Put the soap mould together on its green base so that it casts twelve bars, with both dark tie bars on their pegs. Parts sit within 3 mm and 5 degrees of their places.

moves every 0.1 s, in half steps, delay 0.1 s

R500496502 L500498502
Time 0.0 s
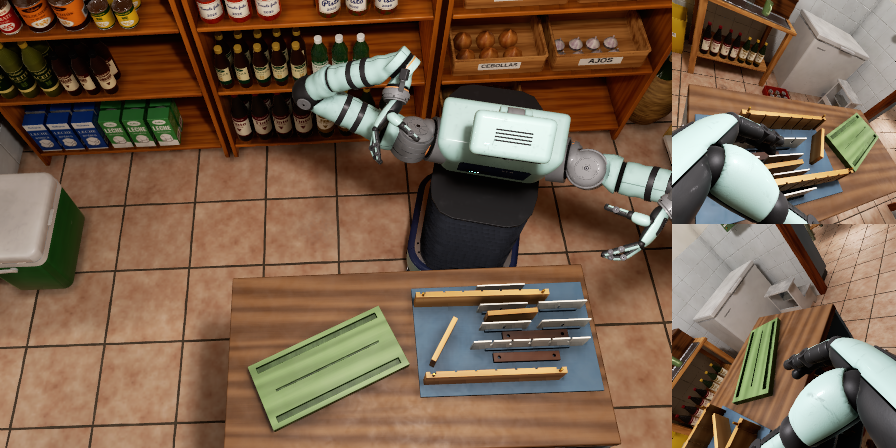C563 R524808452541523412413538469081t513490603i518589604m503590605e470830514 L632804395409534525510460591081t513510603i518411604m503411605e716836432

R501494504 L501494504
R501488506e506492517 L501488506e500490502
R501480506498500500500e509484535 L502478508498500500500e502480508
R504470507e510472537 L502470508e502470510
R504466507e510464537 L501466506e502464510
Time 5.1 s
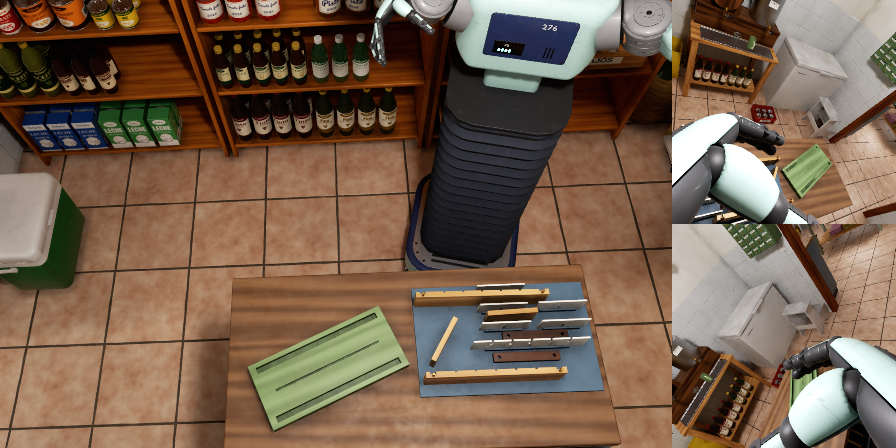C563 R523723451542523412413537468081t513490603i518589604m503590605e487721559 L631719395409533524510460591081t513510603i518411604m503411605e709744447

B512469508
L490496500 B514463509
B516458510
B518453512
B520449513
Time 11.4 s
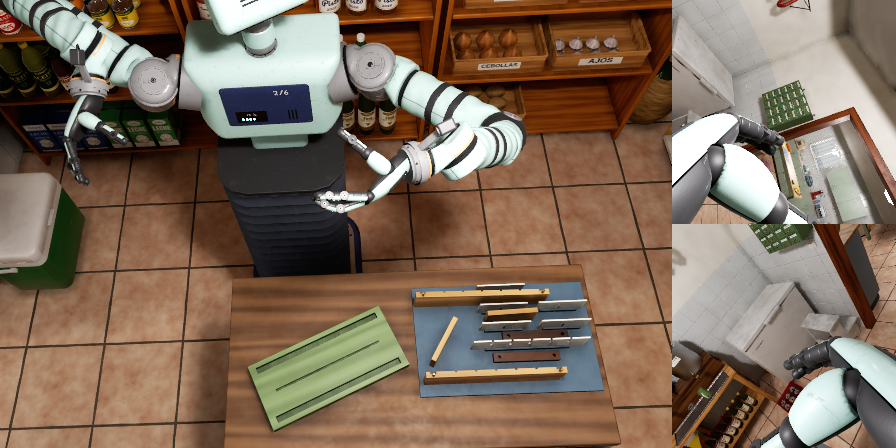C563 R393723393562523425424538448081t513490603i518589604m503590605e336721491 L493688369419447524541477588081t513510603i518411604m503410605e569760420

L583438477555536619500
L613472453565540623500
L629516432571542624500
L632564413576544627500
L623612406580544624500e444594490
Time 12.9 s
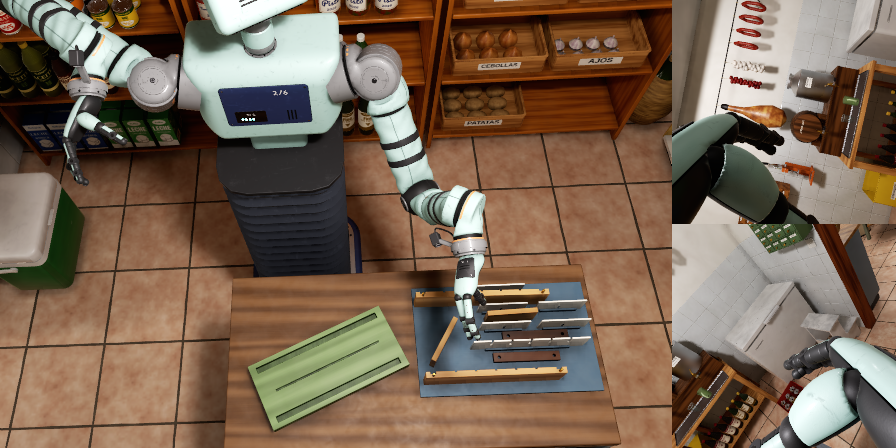C563 R393723393562523425424538448081t513490603i518589604m503590605e335721491 L561793347533582452527540587081t513510603i518411604m503410605e537823432

L563632610551476532500e495532550
L549606602545478527500e497526542
L536580588536482522500e497518535
L528560570526486514500e498514529
L520538550518490508500e498508520
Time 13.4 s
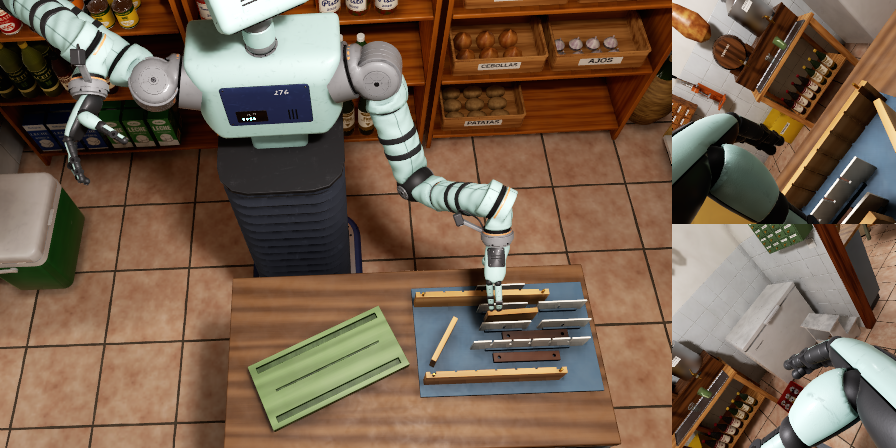C563 R393723393562523425424538448081t513490603i518589604m503590605e335721491 L574826376512599493502507600081t513510603i518411604m503410605e536830444

L511520529511494504500
hold
hold
L500496500
hold
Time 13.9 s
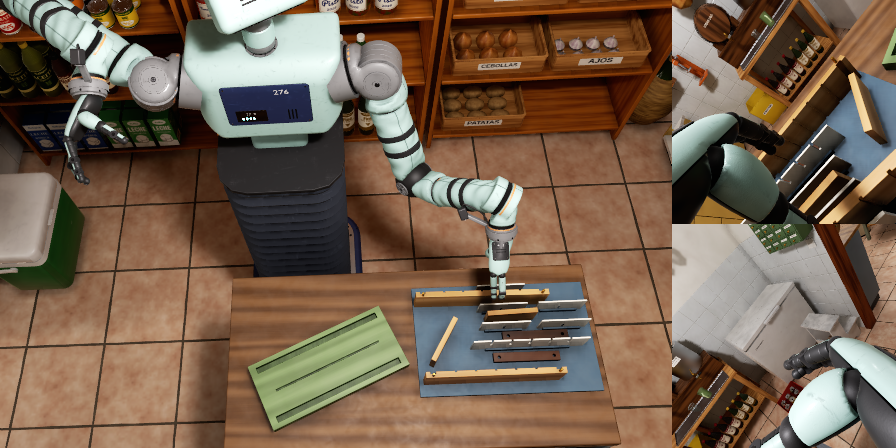C563 R393723393562523425424538448081t513490603i518589604m503590605e335720491 L576830381509600500498500600081t513510603i518411604m503410605e536831446

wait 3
L501494503
hold
hold
L500498500
hold
L499504502t500495501i500505501m500506500
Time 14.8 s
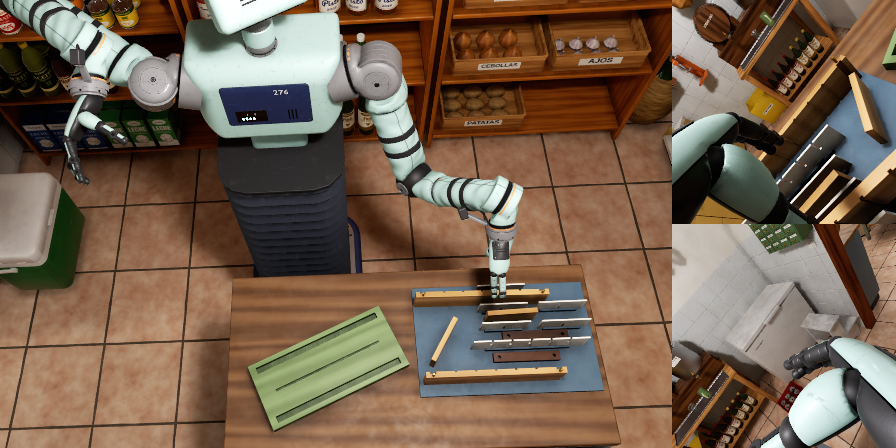C563 R393723393562523425424538448081t513490603i518589604m503590605e335720491 L576829381509600500498500600081t513510603i518411604m503410605e536831445

L499516502502500501500t500489501i500511501m500511500
L500524500t500489501i500512501m500512500
L500524500t500487500i500512500m500512500
L499524502t500489500i500511500m500512500
L501522503t500488500i500511500m500512500
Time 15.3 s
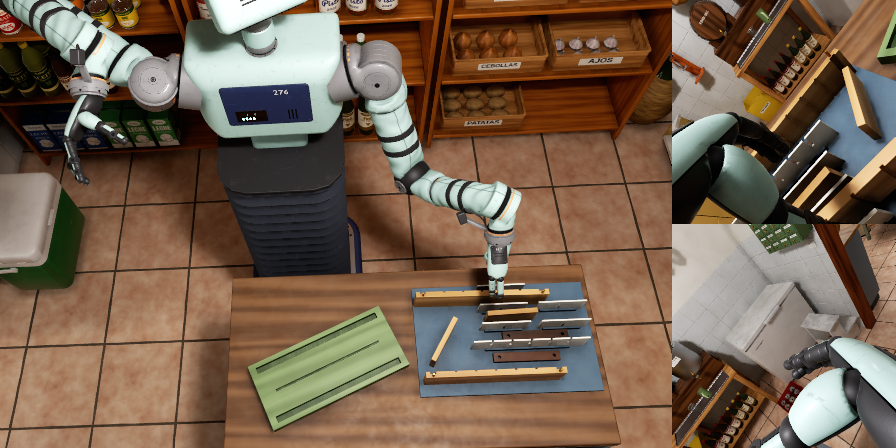C563 R393723393562523425424538448081t513490603i518589604m503590605e335720491 L576837381509600501498499600052t513493605i518429606m504429605e534832449

L502522501t500487500i500511500m500512500
L500520500t500495500i500502500m500501500
L499520502t501481497i500511498m500505499
L497518501t500499500i500503500m500504500
L500516500t500494499i500506499m500504499e506504517
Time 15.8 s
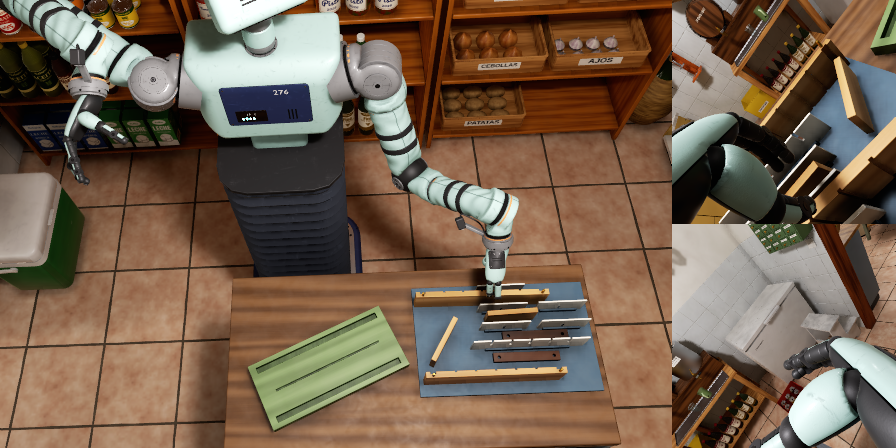C563 R393723393562523425424538448081t513490603i518589604m503590605e335721491 L576842381508600501498499600026t513477604i518441605m504437605e533834452

L500514500t501483495i500513497m500509498e513502521
L499512502t500503500i500499500m500501500e508502518
L500510500
L502510501
L499506502
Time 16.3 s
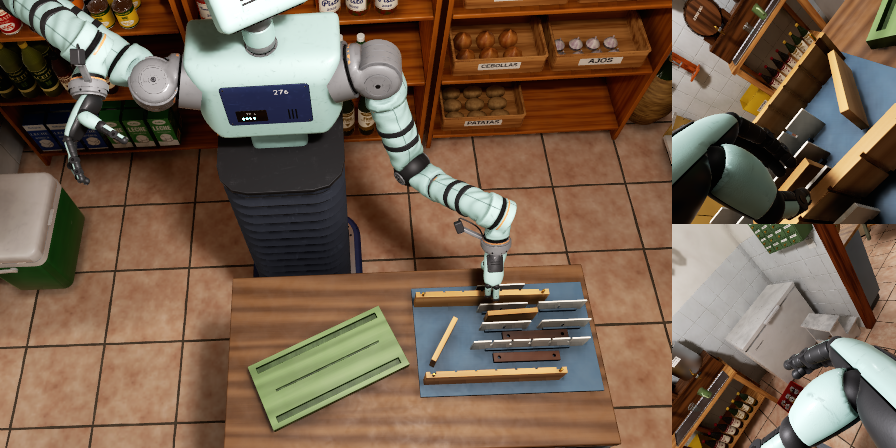C563 R393723393562523425424538448081t513490603i518589604m503590605e335720491 L576846381509600501498500600027t513480604i518440605m504440605e535834455

L499504502
L500500500
hold
hold
L492520498
L487540495500502500500e496508520
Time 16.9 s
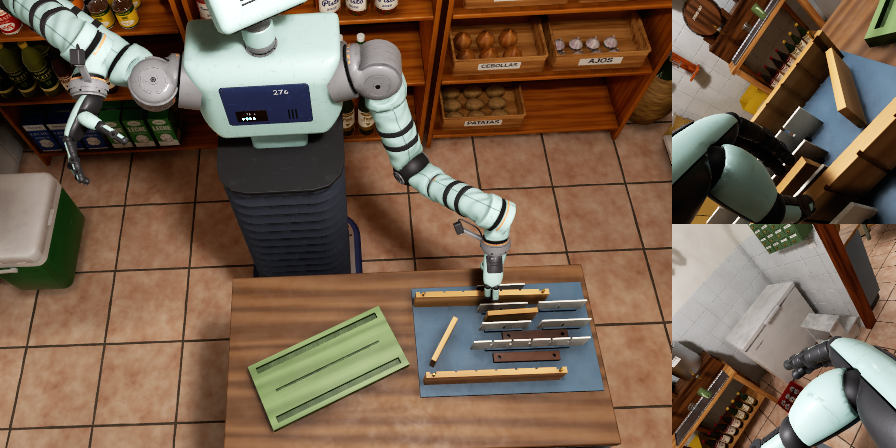C563 R393723393562523425424538448081t513490603i518589604m503590605e335720491 L576848381509600500498500600030t513482604i518440605m504440605e534835456

L490534497e507504524
L497518501e510502519
L500512500e505500512
L500512500
L500510500
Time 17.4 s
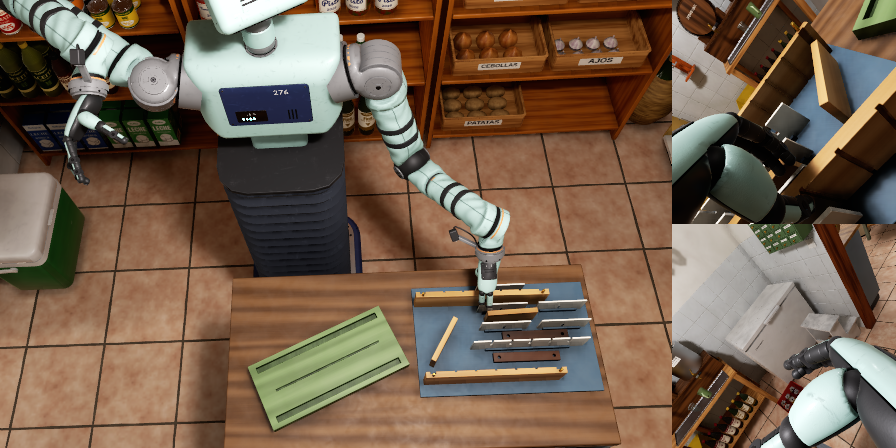C563 R393723393562523425424538448081t513490603i518589604m503590605e335721491 L574856381509600501499499600030t513482604i518440605m504440605e535835461

L499510502
hold
hold
hold
Lt500496500i500504500m500504500
hold
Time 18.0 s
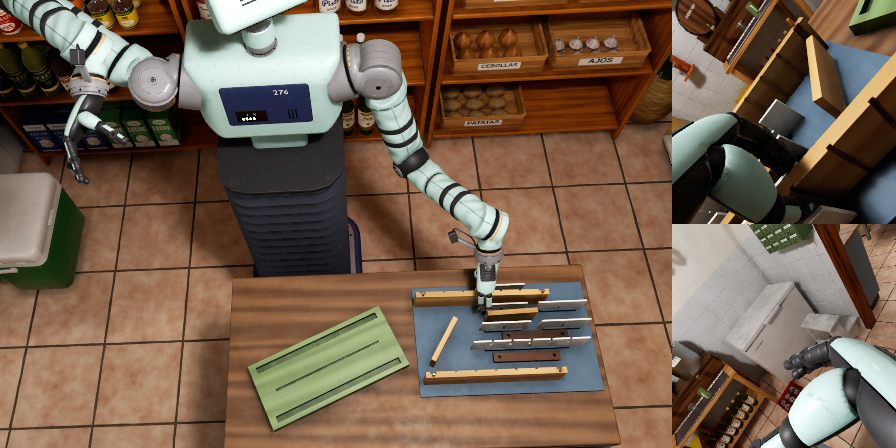C563 R393723393562523425424538448081t513490603i518589604m503590605e335721491 L574858381508600501499500600029t513482604i518440605m504440605e535836461

L500498500i500504500m500504500
Lt500497500i500504500m500504500
Lt500497500i500504500m500504500
Li500504500m500504500
Lt500497500i500504500m500504500
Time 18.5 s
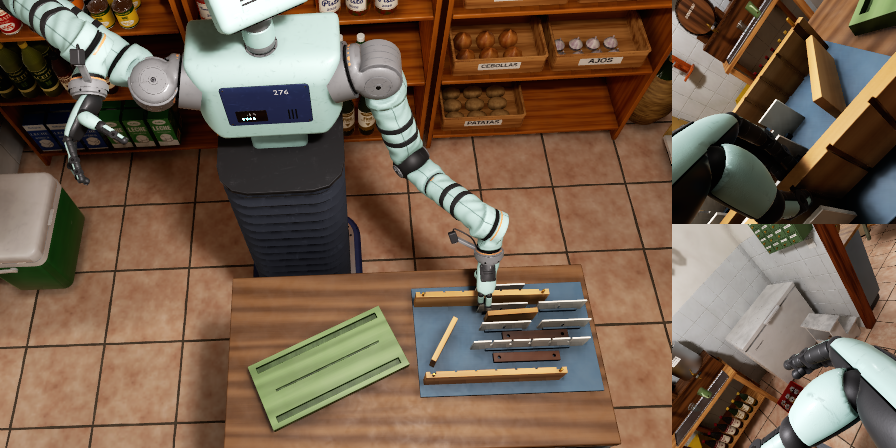C563 R393723393562523425424538448081t513490603i518589604m503590605e335721491 L574858381508600501499500600017t513477604i518447605m504447605e535836461

Lt500497500i500504500m500504500
Lt500497500i500504500m500505500
Lt499497500i500505500m500505500
Lt499501500i500503500m500499500
Lt500494499i500503499m500501499
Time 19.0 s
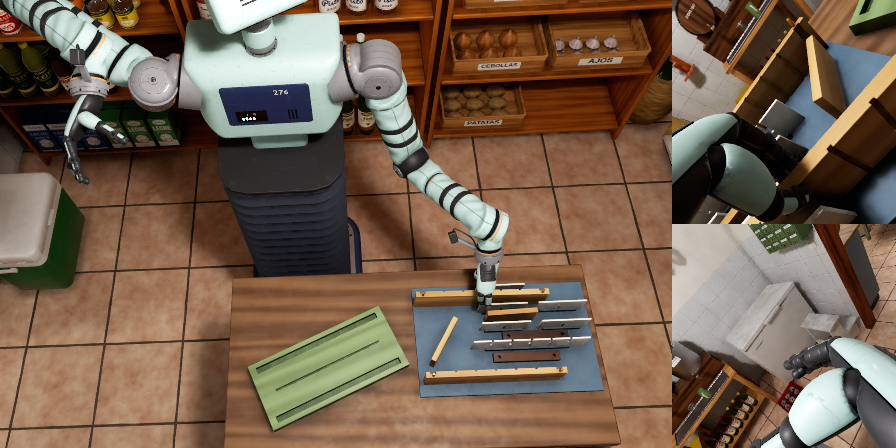C563 R393723393562523425424538448081t513490603i518589604m503590605e335721491 L574858381509600501499500600012t513475605i518451606m504451606e535836461

Lt501488496i500505497m500503498
Lt502483494i499508496m500505497
L500488500t502485495i499509496m500505498
L500472500i499510497m500506498
L501452503
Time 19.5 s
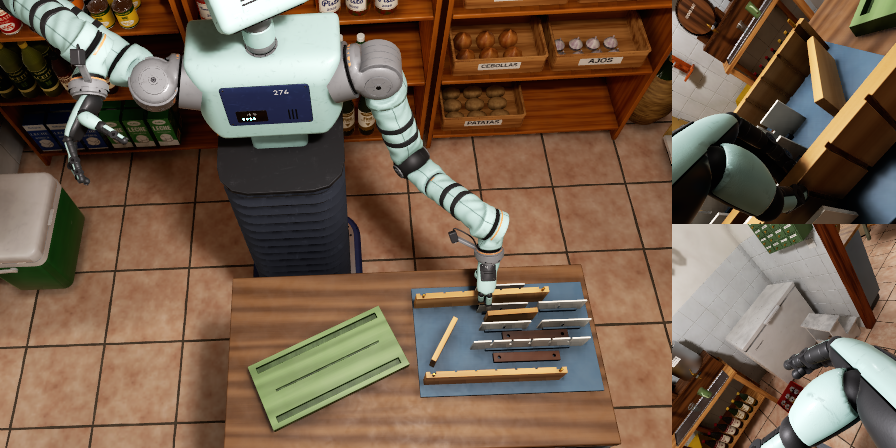C563 R393723393562523425424538448081t513490603i518589604m503590605e335721491 L574855381509600501499499600009t513473604i517451605m503452605e535835461

L500430504t501488496i500509497m500504498
L500420504t500486496i500510496m501504498
L498418504t500485495i500511496e518486471
L499424502
L500436500i499510496
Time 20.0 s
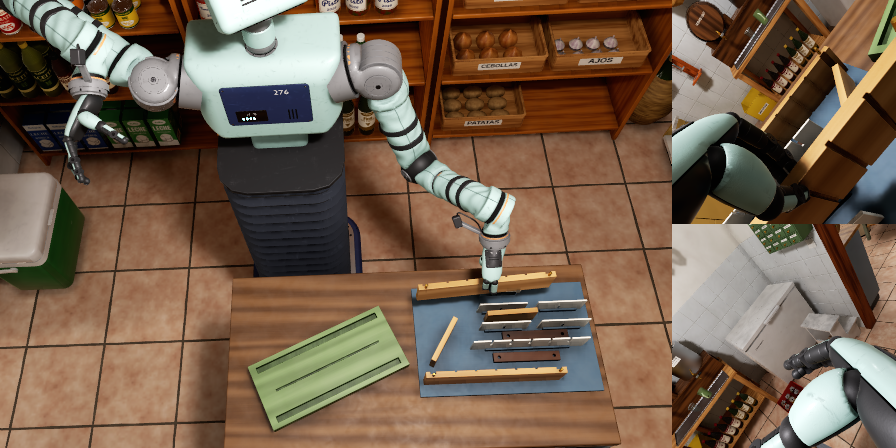C563 R393723393562523425424538448081t513490603i518589604m503590605e335720491 L574836381509600500499500600009t513473604i518451605m504452605e540832455

L500458500
L500478500
hold
hold
hold
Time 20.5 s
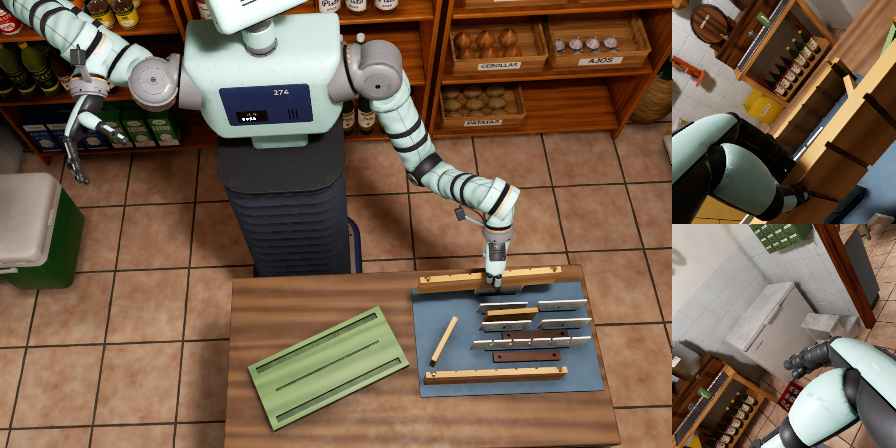C563 R393723393562523425424538448081t513490603i518589604m503590605e335721491 L574830381509600501499500600009t513473604i517451605m504451605e543831453

hold
L477496471502496501500
L452496442504492502500
L438496427504490500500e466492442
L428496419506490501500e460488437
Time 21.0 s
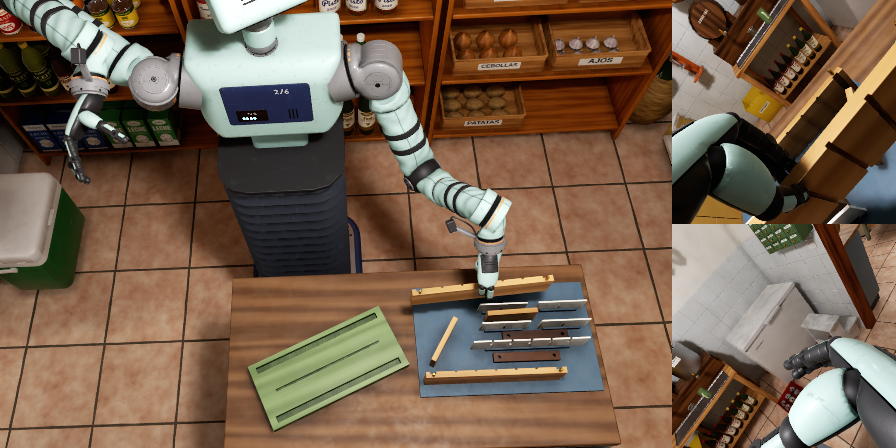C563 R393723394562523425424538448081t513490603i518589604m503590605e336720491 L566831371508600504494497600009t513473604i517451605m504451605e538829445

L424494419505488503500e460484437
L423494421504488502500
L420494426504490502500
L415494430505490503500e477472451
L413494434505488503500e484470455
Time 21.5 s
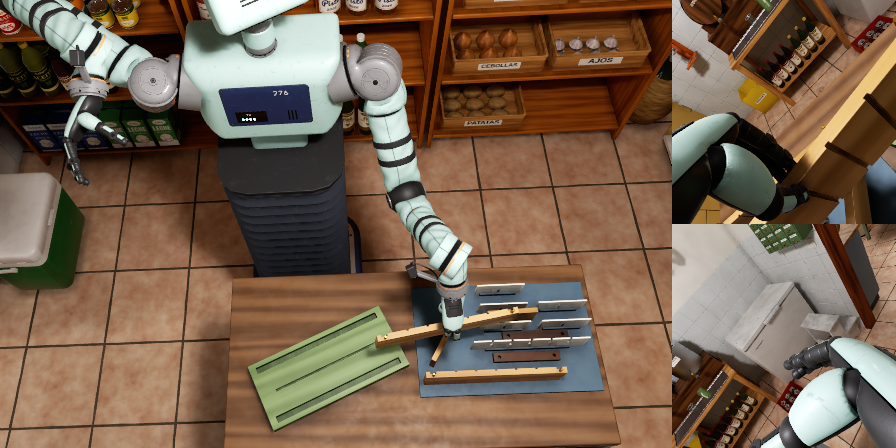C563 R393723393562523425424538448081t513490603i518589604m503590605e336721491 L541831347504599511483490598009t513473604i517451605m504451605e529823428

L412494436504488502500e485468453
L409496441503490504500t502485495m500505498e478466453
L406496446504490505500e475462454
L401498452504490505500e477458455
L401506457503488504500e482456458
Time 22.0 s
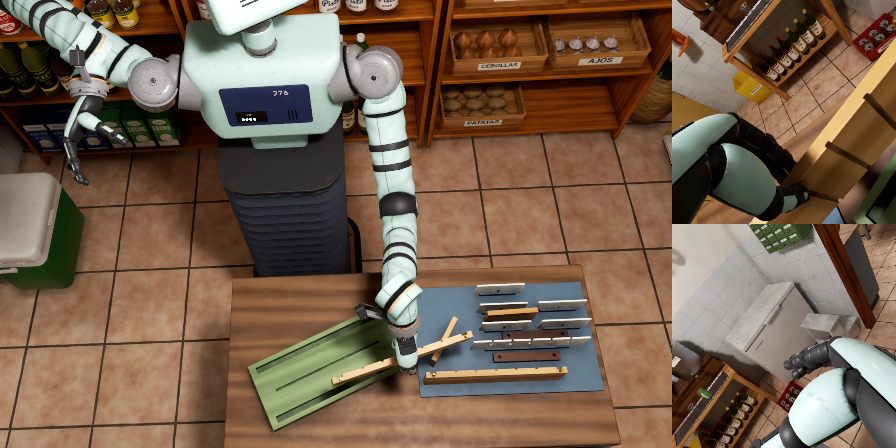C563 R393723393562523425424538448081t513490603i518589604m503590605e336721491 L518831333501599516474484595009t513473604i517451605m504452605e523813415

L405520466502488505500e478460465
L410536473503490506500e473464469
L419546481503490506500e466472474
L432550487503490504500e460480482
L448540492501494503500
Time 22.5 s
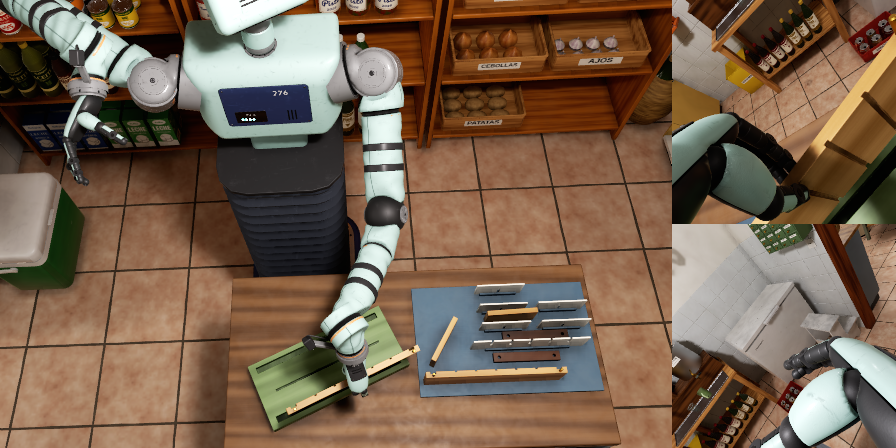C563 R393723393562523425424538448081t513490603i518589604m503590605e336721491 L494842325496598520464480591009t513473604i517451605m504452605e514804407

L463528496501496503500
L481514501
hold
hold
hold
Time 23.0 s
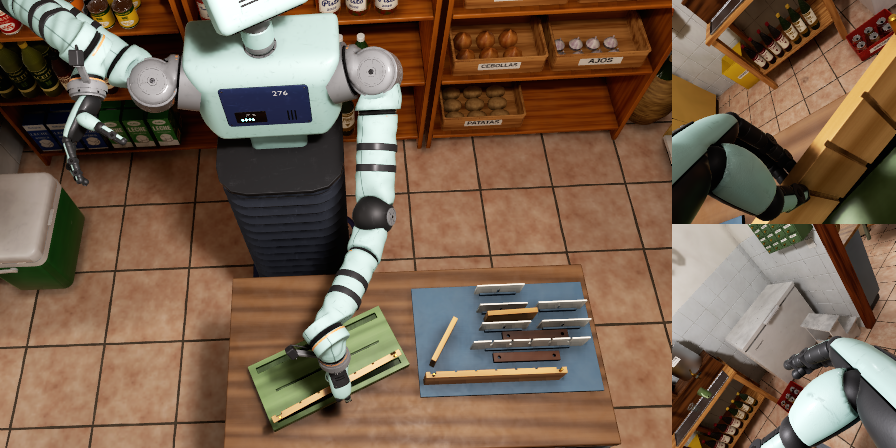C563 R393723393562523425424538448081t513490603i518589604m503590605e336721491 L489847324495598521463479590009t513473604i517451605m504452605e510802406

L504494502499500502500
hold
L502500501501502503500
L504506500503506504500
L506508501502506505500
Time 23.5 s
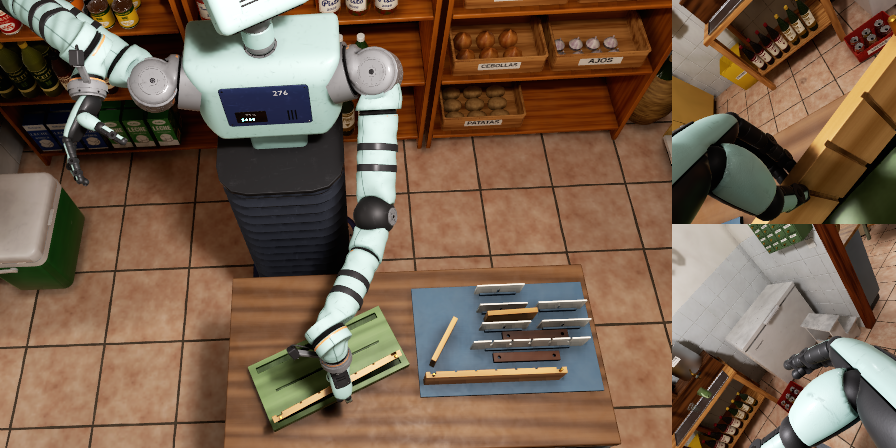C563 R393723393562523425424538448081t513490603i518589604m503590605e336721491 L489848324493597521465478591009t513473604i517451605m504452605e511802406

L505512503
L503512504
L503508504
L502504501500504500500
L503502499500506500500
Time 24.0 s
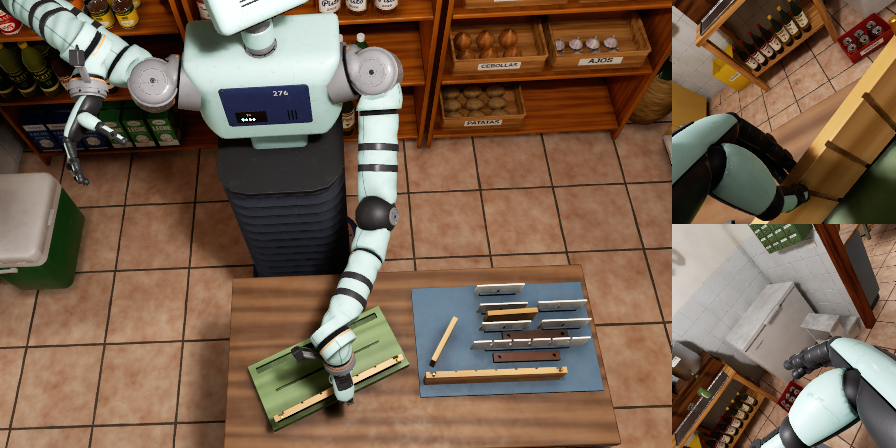C563 R393723393562523425424538448081t513490603i518589604m503590605e336721491 L490851324492597522468477592009t513473604i517451605m504452605e511803406

L502500501496506500500
L499500506489506496500
L499502515482500492500
L497502521476494489500
L497502521478494490500
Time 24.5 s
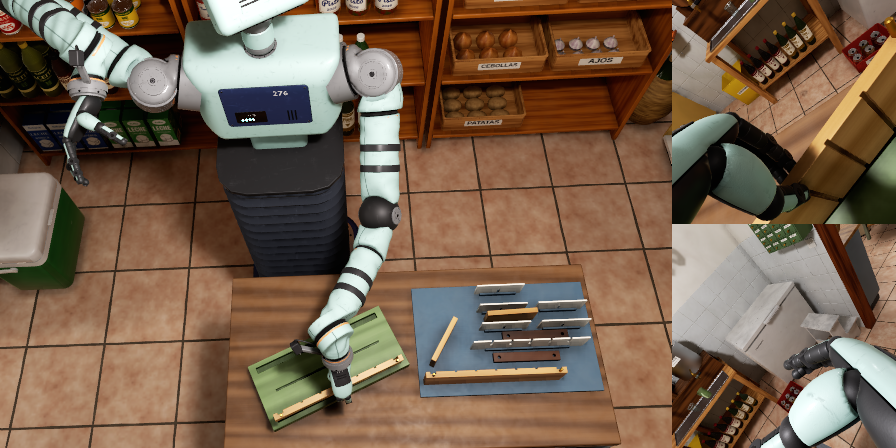C563 R393723393562523425424538448081t513490603i518589604m503590605e336721491 L489853326498600509468491594009t514473604i517451605m504452605e514810412

L500500516485496494500
L503500511491498495500
L503502506498500495500
L500504500503500495500
L496508498504500493500
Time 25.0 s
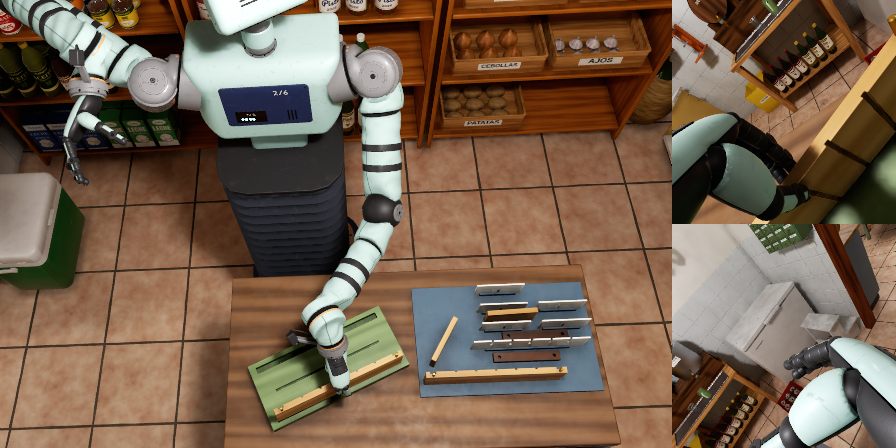C563 R393723393562523425424538448081t513490603i518589604m503590605e336721491 L489854328504600503466499594009t514473604i517451605m504452605e514813415

L496506500503500495500
L497500501
L499496502500500500500
hold
hold
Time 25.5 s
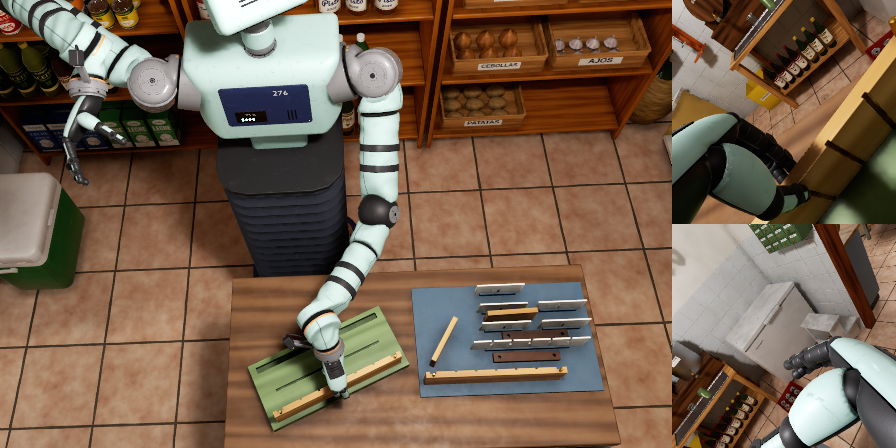C563 R393723393562523425424538448081t513490603i518589604m503590605e336721491 L488856327507600504466498594009t514473604i517451605m504452605e513812414

L501496503t500493498i500505498m500502499
Lt499500500i500501500m500501500
Lt500501500i500499500m500499500
Lt500501500i500498500m500498500
Lt500501500i500498500m500497500
Lt500502500i500497500m500497500
Lt500508500i500491500m500490500
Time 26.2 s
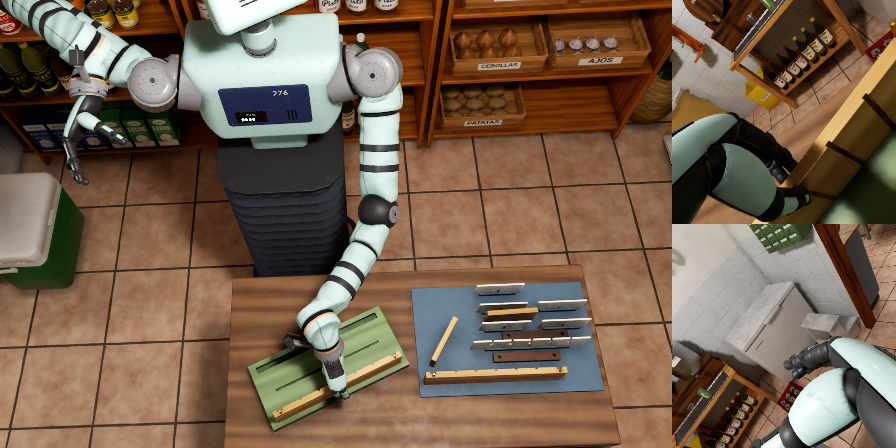C563 R393723393562523425424538448081t513490603i518589604m503590605e336721491 L488856327507600504466498594014t513475604i517449605m504449605e513812414

hold
Lt500505500
Li500497500
hold
hold
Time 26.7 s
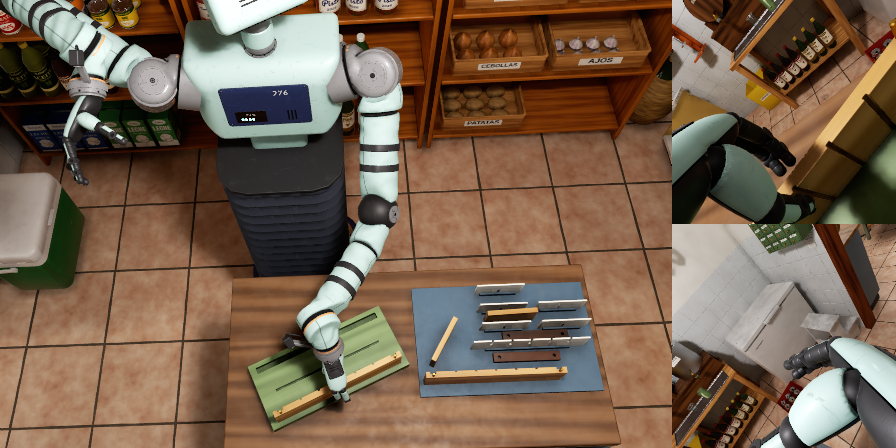C563 R393723393562523425424538448081t513490603i518589604m503590605e336721491 L488856327507600504466498594030t513482604i518439605m504440605e513812414

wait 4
L505480503
L511450501
L532438504501502494500e523492495
L565448506504508489500e549492497
L590468506505510487500e562496504
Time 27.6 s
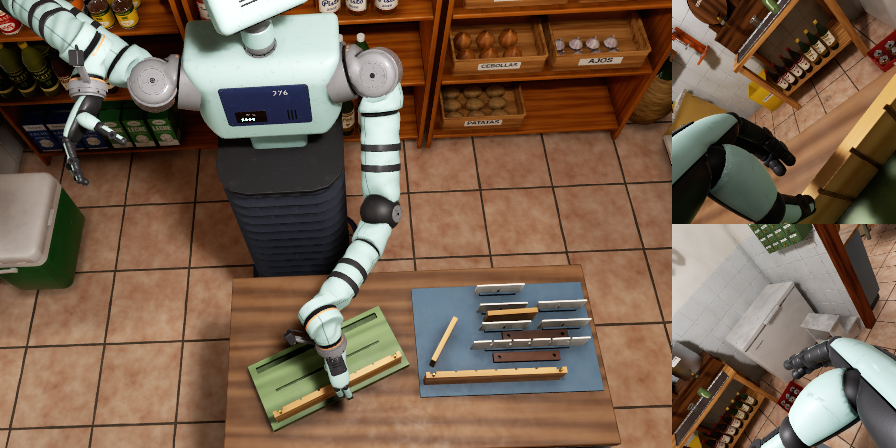C563 R393723393562523425424538448081t513490603i518589604m503590605e336721491 L493846328510599504468499595030t513482604i518439605m504440605e519811413

L599486507503510486500
L601496508503510486500
L601498508503510486500
L601498508504510484500
L600498509504512484500
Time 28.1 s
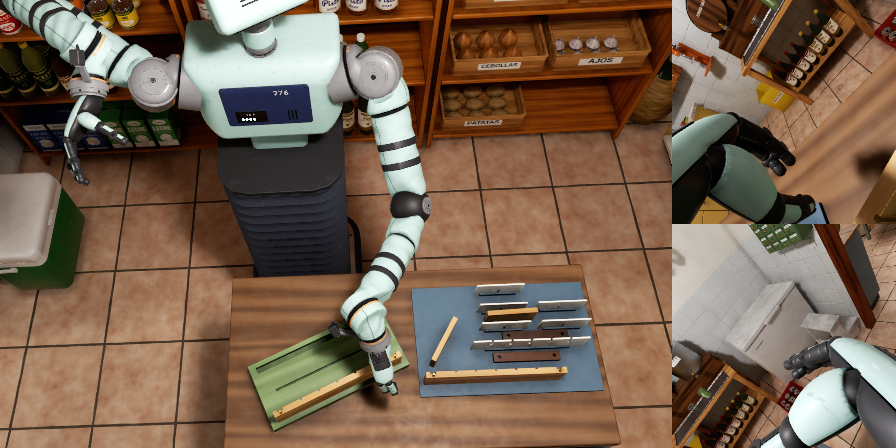C563 R393723393562523425424538448081t513490603i518589604m503590605e335721491 L521844329524597506477499597030t513482604i518439605m504440605e536811417

L600498509501512485500e563486519
L601498508501510485500e562482520
L601498508501510485500
L600498509501510485500
L600498509501510485500
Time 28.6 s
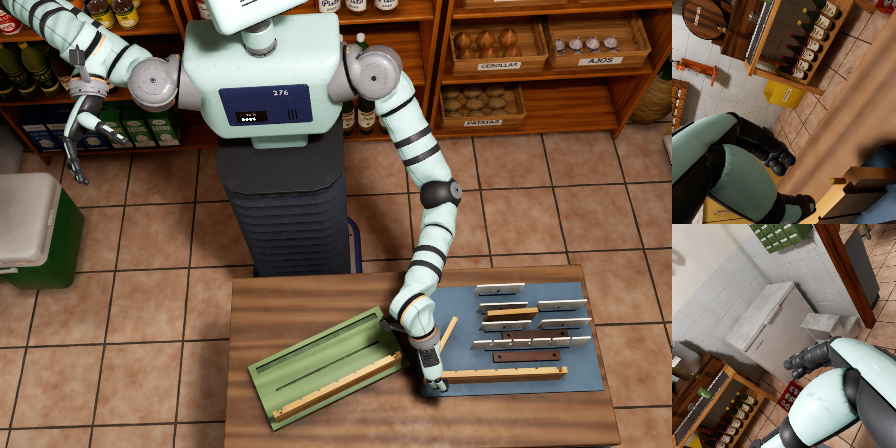C563 R393723393562523425424538448081t513490603i518589604m503590605e335721491 L549844331538592505488500599030t513482604i518439605m504440605e552807423

L598500508501510485500
L592506507499510486500
L580514508498508487500
L558524507500506491500
L529532505
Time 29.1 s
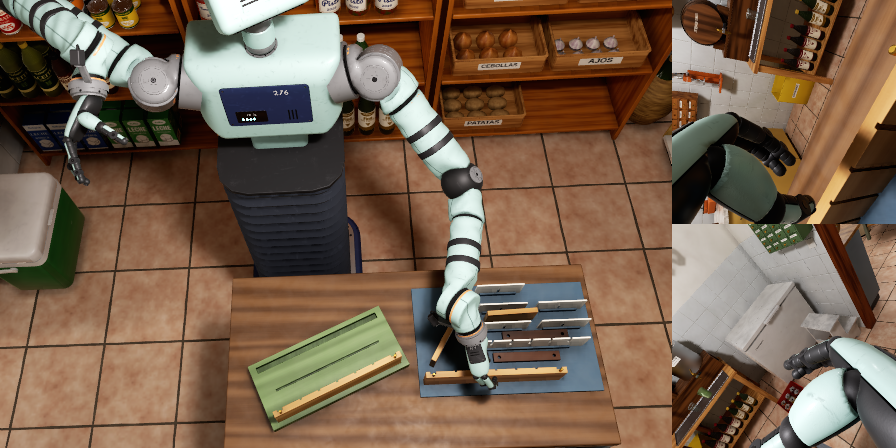C563 R393723393562523425424538448081t513490603i518589604m503590605e335721491 L574847333550586502497500600030t513482604i518439605m504440605e560803428

L510524503
L501510503498500499500
hold
hold
hold
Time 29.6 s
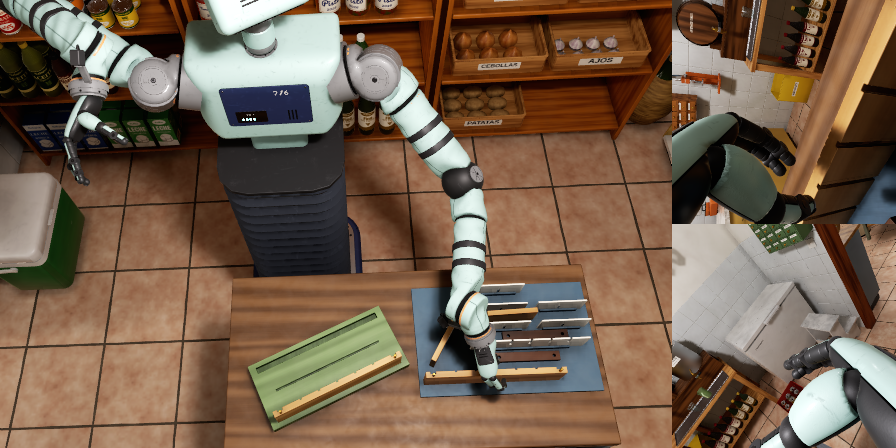C563 R393723393562523425424538448081t513490603i518589604m503590605e335721491 L577852333551586501498500600030t513482604i518439605m504440605e559804428

hold
L499516502
L500538504
L498542504
L499534502
L499516502
